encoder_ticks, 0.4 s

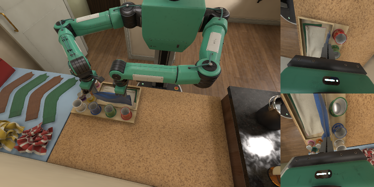R joints 74 70 -72 115 86 -94 -46, 507 -386 169, 1 0 -100, 100 -1 1, 2. L joints 89 -9 -90 78 -91 90 -3, 504 -203 171, 0 0 -100, 100 0 0, 2. Torso joints 628. Base. Camera 873 -22 817, -51 -12 -85, -18 98 -3
2887,2849,1230,3351,3023,975,1519,2,3061,1948,1026,2940,1011,3070,2014,2,628,0,0,2048

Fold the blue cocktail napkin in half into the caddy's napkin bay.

2876,2844,1223,3337,3014,981,1498,0,3050,1946,1017,2930,1004,3062,2016,0,628,0,0,2048
